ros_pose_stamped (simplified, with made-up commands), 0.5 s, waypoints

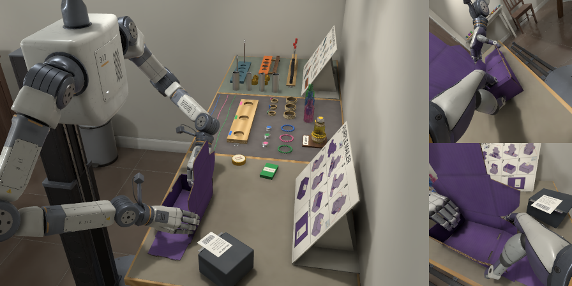R 328 -123 872, 0 67 -74, 100 0 0, 96, tips 15 -21 118, 21 114 119, 4 113 122, -12 108 121, -28 104 102. L 338 81 855, -1 -13 -99, 8 99 -13, 3, tips 17 -43 120, 20 -61 124, 4 -62 124, -12 -62 121, -28 -63 109. Base. Camera 675 -1060 1765, -19 83 -53, 98 20 -3
right_pose: {position: {x: 0.3281, y: -0.1233, z: 0.8724}, orientation: {x: -0.659, y: -0.661, z: -0.252, w: 0.255}}
right_gripper: {position: 0.0960}
right_thumb: {thumb_x: 0.0149, thumb_y: -0.0207, thumb_z: 0.1182}
right_index: {index_x: 0.0208, index_y: 0.1142, index_z: 0.1194}
right_middle: {middle_x: 0.0042, middle_y: 0.1128, middle_z: 0.1218}
right_ring: {ring_x: -0.0121, ring_y: 0.1078, ring_z: 0.1209}
right_little: {little_x: -0.0280, little_y: 0.1041, little_z: 0.1024}
left_pose: {position: {x: 0.3381, y: 0.0808, z: 0.8547}, orientation: {x: -0.040, y: -0.997, z: 0.064, w: 0.004}}
left_gripper: {position: 0.0032}
left_thumb: {thumb_x: 0.0165, thumb_y: -0.0433, thumb_z: 0.1202}
left_index: {index_x: 0.0204, index_y: -0.0611, index_z: 0.1241}
left_middle: {middle_x: 0.0044, middle_y: -0.0619, middle_z: 0.1238}
left_ring: {ring_x: -0.0125, ring_y: -0.0623, ring_z: 0.1209}
left_little: {little_x: -0.0279, little_y: -0.0633, little_z: 0.1092}
base: {forward: 0.0000, left: 0.0000, turn_left: 0.000}

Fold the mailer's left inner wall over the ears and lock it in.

right_pose: {position: {x: 0.3129, y: -0.1743, z: 0.9008}, orientation: {x: -0.665, y: -0.671, z: -0.230, w: 0.233}}
right_thumb: {thumb_x: 0.0154, thumb_y: -0.0238, thumb_z: 0.1166}
right_index: {index_x: 0.0212, index_y: 0.1173, index_z: 0.1174}
right_middle: {middle_x: 0.0042, middle_y: 0.1168, middle_z: 0.1191}
right_ring: {ring_x: -0.0121, ring_y: 0.1143, ring_z: 0.1172}
right_little: {little_x: -0.0276, little_y: 0.1095, little_z: 0.0990}
left_pose: {position: {x: 0.3394, y: 0.0859, z: 0.8479}, orientation: {x: -0.036, y: -0.997, z: 0.061, w: 0.004}}
left_gripper: {position: 0.0000}
left_thumb: {thumb_x: 0.0165, thumb_y: -0.0568, thumb_z: 0.1147}
left_index: {index_x: 0.0201, index_y: -0.0437, index_z: 0.1173}
left_middle: {middle_x: 0.0044, middle_y: -0.0529, middle_z: 0.1198}
left_ring: {ring_x: -0.0118, ring_y: -0.0583, ring_z: 0.1197}
left_little: {little_x: -0.0272, little_y: -0.0605, little_z: 0.1085}
